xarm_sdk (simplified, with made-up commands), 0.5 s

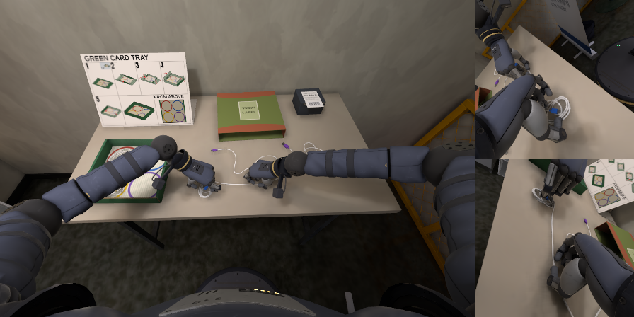R 476 -72 796, 1 0 -100, 44 90 1, 3, tips 17 34 106, 18 60 108, 6 43 74, -10 41 66, -21 39 60. L 443 121 821, 1 4 -100, 19 98 5, 30, tips 16 -16 107, 16 -78 107, 6 -44 74, -10 -40 66, -21 -39 60. Base. Head 0 54. Camera 122 0 1460, 58 0 -81, 0 -100 0
right.set_servo_cartesian([475.5, -72.0, 795.7, 179.7, 0.2, 153.6])
right.set_gripper_position(22)
right.move_thumb(17.0, 34.3, 106.4)
right.move_index(18.1, 60.2, 107.6)
right.move_middle(6.3, 43.5, 74.2)
right.move_ring(-10.4, 40.6, 66.0)
right.move_little(-21.1, 38.7, 59.9)
left.set_servo_cartesian([443.2, 120.9, 821.3, 177.4, 0.1, 169.1])
left.set_gripper_position(262)
left.move_thumb(16.2, -15.9, 106.9)
left.move_index(16.0, -77.5, 107.4)
left.move_middle(6.4, -43.5, 73.8)
left.move_ring(-9.7, -39.9, 66.2)
left.move_little(-21.3, -39.2, 59.7)
base.move(0.0, 0.0, 0.0)
head.move(0.0, 54.3)

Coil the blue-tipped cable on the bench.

right.set_servo_cartesian([475.3, -71.8, 793.9, 179.8, 0.1, 153.6])
right.set_gripper_position(33)
right.move_thumb(16.8, 34.3, 106.4)
right.move_index(17.0, 61.8, 109.3)
right.move_middle(6.2, 43.5, 73.8)
right.move_ring(-10.5, 40.7, 66.0)
right.move_little(-20.7, 38.6, 59.9)
left.set_servo_cartesian([443.0, 118.9, 818.8, 177.3, 0.1, 112.2])
left.set_gripper_position(263)
left.move_thumb(17.0, -15.8, 106.8)
left.move_index(15.7, -77.5, 107.3)
left.move_middle(6.4, -43.5, 73.9)
left.move_ring(-10.4, -39.9, 65.9)
left.move_little(-20.9, -39.3, 59.4)
